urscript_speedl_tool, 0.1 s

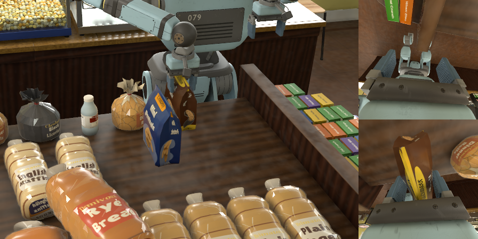R 41 814 1566, 0 100 0, -96 0 -29, 60. L 321 705 1769, 0 100 0, -95 0 -30, 94. Camera 941, 2 51 86, 100 -4 0

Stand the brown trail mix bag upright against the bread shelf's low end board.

speedl(in_tool([0.000, 0.000, 0.000, 0.00, 0.00, 0.00]), a=5) # right
rq_move(95) # right
speedl(in_tool([0.000, 0.000, 0.000, 0.00, 0.00, 0.00]), a=5) # left
rq_move(0) # left
